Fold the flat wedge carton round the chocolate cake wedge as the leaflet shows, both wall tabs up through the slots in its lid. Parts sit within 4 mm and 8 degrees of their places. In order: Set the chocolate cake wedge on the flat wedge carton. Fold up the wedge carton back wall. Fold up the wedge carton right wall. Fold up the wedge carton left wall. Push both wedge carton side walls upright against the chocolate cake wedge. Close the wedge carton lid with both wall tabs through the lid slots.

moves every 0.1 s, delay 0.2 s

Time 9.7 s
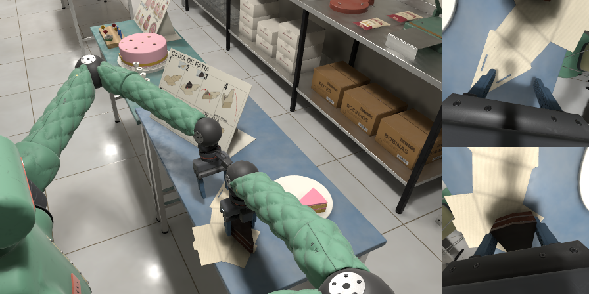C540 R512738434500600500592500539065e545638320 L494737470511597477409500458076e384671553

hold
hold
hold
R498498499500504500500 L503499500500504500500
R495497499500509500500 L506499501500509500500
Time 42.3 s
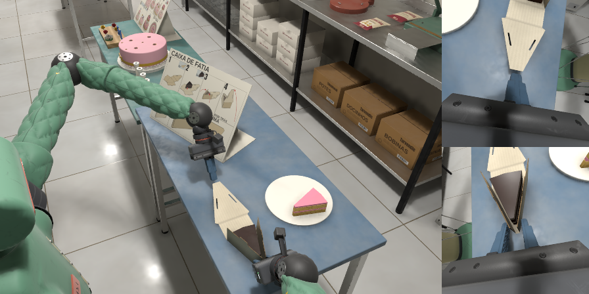C540 R526737407472573562591500541025e538673248 L492736483521585451409500460000e364670554

L504501488
L504487487e514492498
L504475487e513488497
L505469486e513487497
L506467484e515485496
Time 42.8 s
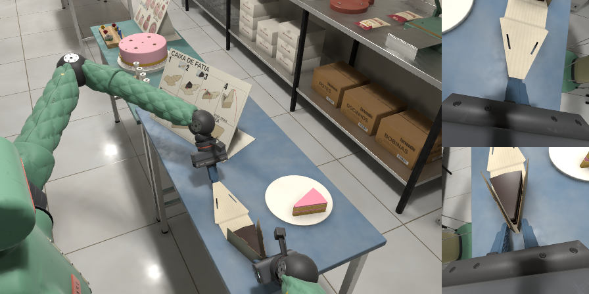C540 R526737407472573562591500541025e538673248 L495736477521585451409500459000e368668554

L507468482
L508468479
L510469475
L510473475e525482492
L506483483e518487494
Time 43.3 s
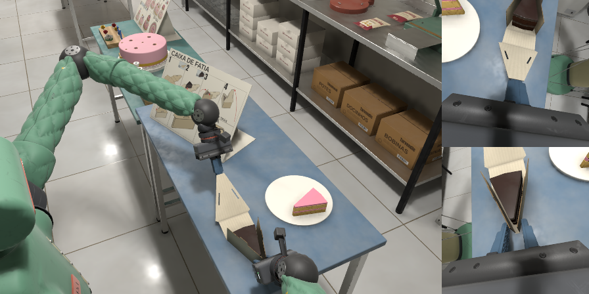C540 R526737407472573562591500541025e538673248 L498720469521585451409500459000e374661552

Le509498498
L499499500
hold
L499498500
hold
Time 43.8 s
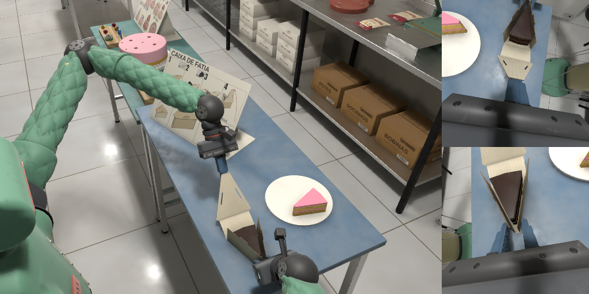C540 R526737407472573562591500541025e538673248 L501713462521585451409500459000e379656550

hold
hold
L499498501
hold
hold
hold
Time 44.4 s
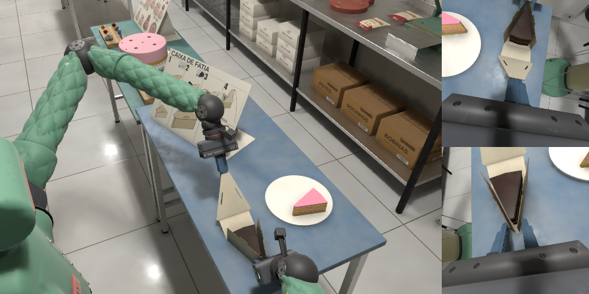C540 R526737407472573562591500541025e538673248 L502713462521585451409500459000e379656550

R499498500500500500493 L501495493
L504490486
L508485479
R499499499500500500504 L511483472e528485490
L514484465e534483487
L515487462e537485486
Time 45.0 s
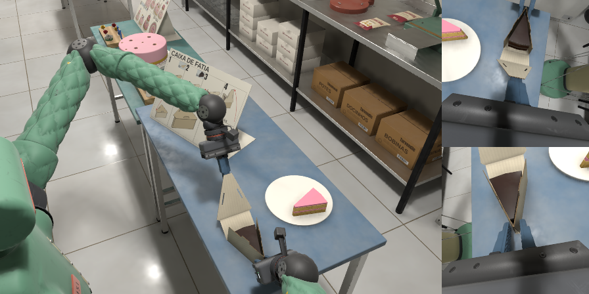C540 R526737407472573562591500541019e538673248 L504710457521585451409500460000e384653548

R498500500 L514493466e535490487
R498501500 L512496470e531493488
L508499478e524497491
R498499501 L505499484e519499493
L502499492e512502497
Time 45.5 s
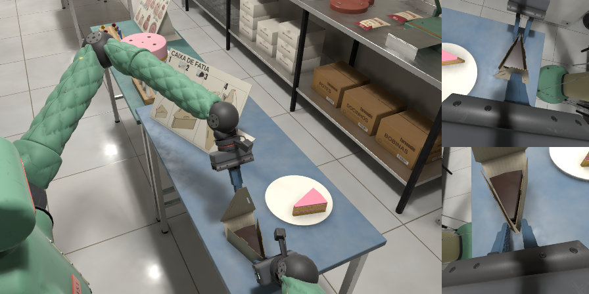C540 R526738406472573562591500541023e538673248 L512705437521585452409500460000e402644540

Le507503499
hold
hold
L498499500
hold
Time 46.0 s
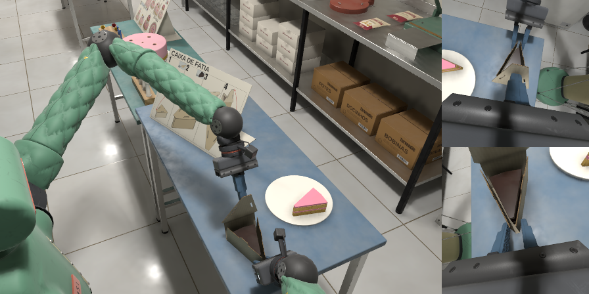C540 R526738407472573562591500541023e538673249 L514705434521585451409500459000e404643539

L498499501
L498500501
hold
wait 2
L501499495
L504500489
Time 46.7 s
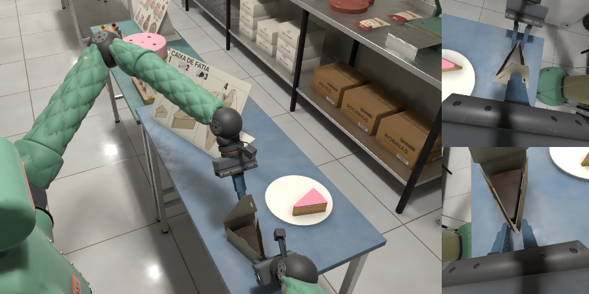C540 R526738407472573562591500541023e538673249 L514705434521585451409500459000e404643540

L507503482e522499491
L509507477e527499488
L511513473e531500486
L511517472e533502485
L510515474e530503486
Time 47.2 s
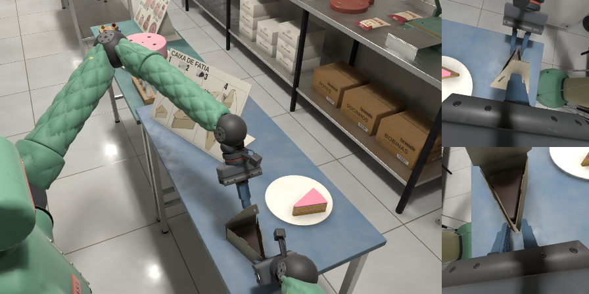C540 R526738407472573562591500541023e538673249 L517707427521585451409500460000e411642536

L508512478e527503487
L505512484e522505490
L503512488e518507493
L503513491e516509494
L502513491e515508494
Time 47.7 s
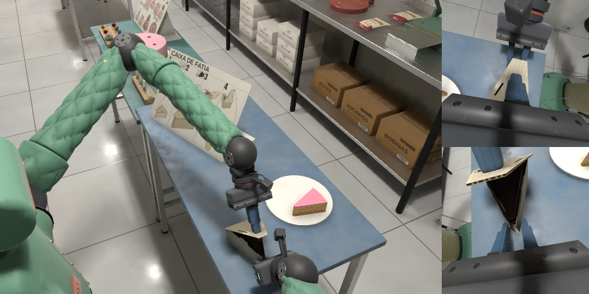C540 R526738407472573562591500541023e538673249 L523717413521585452409500459000e426641528

L501512495e512509496
L499508499e508509499
L498505500e506508500
L498504500e505506500
L499503500
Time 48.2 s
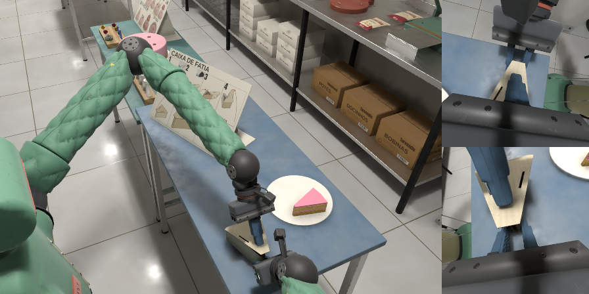C540 R526738407472573562591500541023e538673249 L524723410521585451409500459000e430642527

L499501500
hold
hold
hold
L499501500
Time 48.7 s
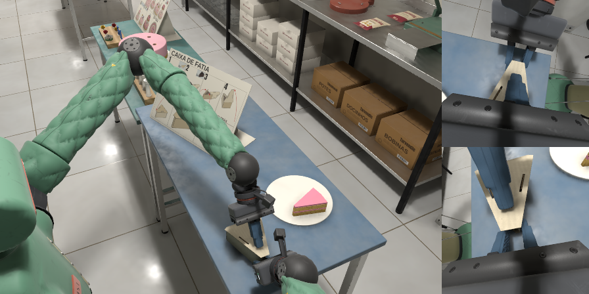C540 R526738407472573562591500541023e538673249 L524725410521585451409500459000e430643526

L499504500
L499505500
L499504500
L499502500
L499501500
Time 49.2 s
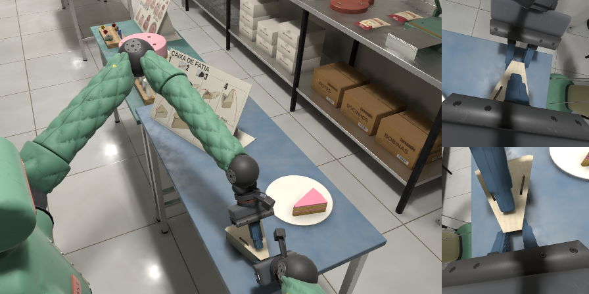C540 R526738407472573562591500541023e538673249 L524727410521585451409500460000e431644526

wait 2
L499497500
L499493500
L498488501
L498486501
L498491500
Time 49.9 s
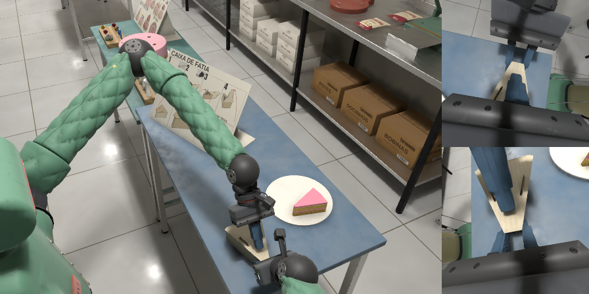C540 R526738407472573562591500541023e538673249 L524726410521585451409500459000e431644526

hold
L499499500
Le504503499
hold
hold
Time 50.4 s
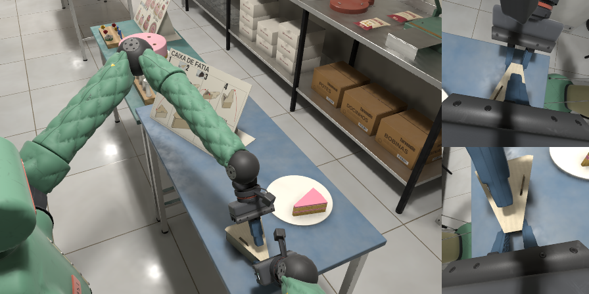C540 R526738407472573562591500541023e538673249 L524723410521585451409500459000e430643527

R499498500500500500537 L497494504500500500540
L495489508500500500540
L493483513500500500540
R498497500 L492480516500500500540e486501509
R499492498 L491477518500500499524e483499509
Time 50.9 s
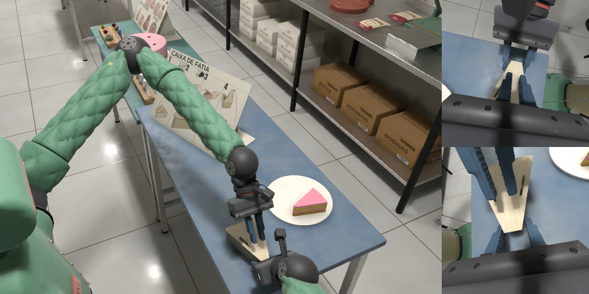C540 R526738407472573562591500541051e538673249 L523720412521585451409500460025e428642528

R501485496 L491475518e483501510
R501476494 L491476518e484503510
R501468494 L492478517e486503508
R501462495 L493481515e489503506
R501461497 L494483513e492503505
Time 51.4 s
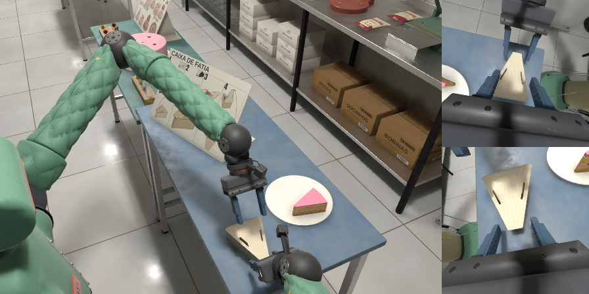C540 R527730404472573562591500541060e536672246 L519708422522585451409500460060e416640533

R500467499 L495488509e496503503
R499474500 L496492507e498503502
R498484500 L497496503
L498497501
hold
